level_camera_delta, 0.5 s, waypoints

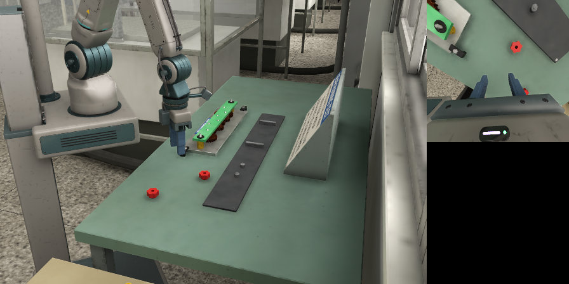R -103 542 1105, 0 100 1, 41 1 -91, 46. Base. Camera 632, 0 43 90, 100 0 0

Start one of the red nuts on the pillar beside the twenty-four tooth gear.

R452511399500440500500 B500500500
